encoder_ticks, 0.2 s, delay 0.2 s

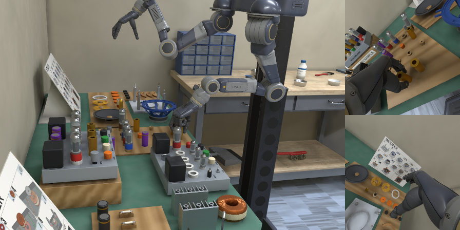R joints 11 63 23 89 -4 -115 -32, 540 -377 375, 0 0 -100, 100 0 0, 96, tips 15 -12 123, 21 106 124, 4 106 125, -13 107 122, -28 104 102. L joints 33 -27 -35 113 -15 -53 0, 363 131 40, 0 0 -100, -100 0 0, 22, tips 15 -28 125, 24 -65 126, 6 -66 125, -10 -41 66, -22 -39 59. Torso joints 694. Base. Camera 774 1481 595, -25 -91 -33, -97 25 6
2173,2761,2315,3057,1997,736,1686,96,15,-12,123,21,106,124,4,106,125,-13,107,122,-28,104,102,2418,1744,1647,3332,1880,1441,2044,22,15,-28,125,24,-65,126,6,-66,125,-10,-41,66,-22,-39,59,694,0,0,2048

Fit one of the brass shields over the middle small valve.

2173,2761,2315,3057,1997,736,1686,96,15,-12,123,21,106,124,4,106,125,-13,107,122,-28,104,102,2418,1743,1645,3336,1878,1437,2045,5,16,-44,120,23,-59,124,6,-61,123,-10,-41,63,-21,-39,57,694,0,0,2048
